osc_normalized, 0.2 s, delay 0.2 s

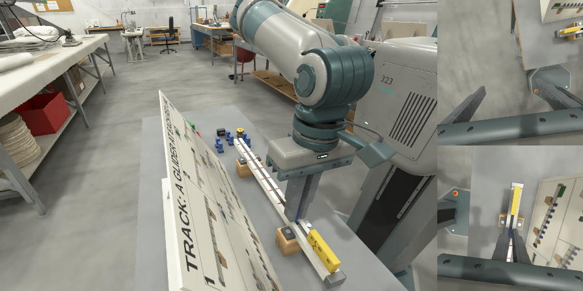R 490 154 81, 0 0 -100, 100 5 0, 11. L 348 493 239, 0 0 -100, 0 -100 0, 128. Base. Camera 686 381 416, -18 -82 -55, -97 23 -3

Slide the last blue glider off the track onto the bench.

[0.007, -0.121, 0.000, 0.000, 0.000, 0.000, 0.99, 0.000, 0.003, -0.001, 0.000, 0.000, 0.000, -1.00, 0.000, 0.000, 0.000]
